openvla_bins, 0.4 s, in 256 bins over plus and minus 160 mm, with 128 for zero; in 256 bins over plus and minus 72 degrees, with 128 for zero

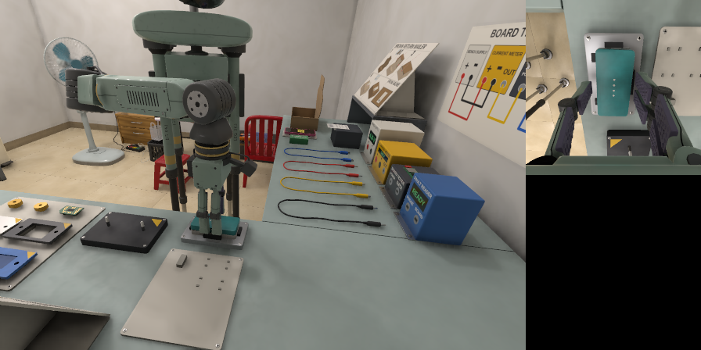R -103 89 547, -5 88 47, -12 46 -88, 58. Base. Camera 1241, 5 -88 -47

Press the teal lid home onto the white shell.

128 134 131 128 128 128 86 128 128 128
